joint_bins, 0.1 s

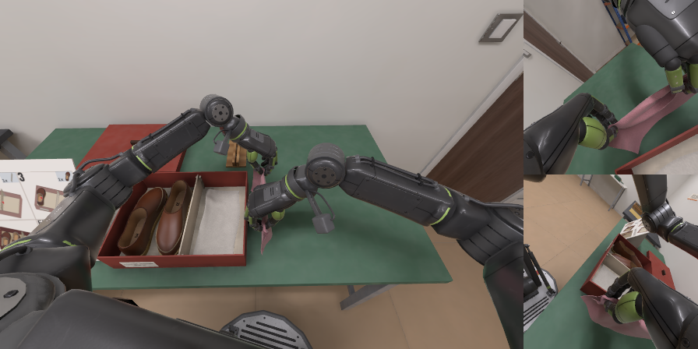R joints 69 21 -79 109 86 -65 -23, 331 70 152, 0 1 -100, -27 96 1, 0, tips 16 43 122, 21 58 125, 4 59 124, -13 54 121, -28 56 109. L joints 55 38 -50 93 83 -75 -33, 499 118 155, 0 -1 -100, -26 97 -1, 0, tips 16 -43 122, 21 -56 125, 5 -52 124, -13 -49 121, -27 -51 110. Torso joints 454. Base. Head 14 49. Camera 99 19 619, 63 16 -76, 25 -97 0

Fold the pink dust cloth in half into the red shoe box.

125 120 125 122 122 131 130 0 128 128 128 128 128 128 128 128 128 128 128 128 128 128 128 122 136 131 130 131 130 122 0 128 128 128 128 128 128 128 128 128 128 128 128 128 128 128 128 128 128 128 128 128
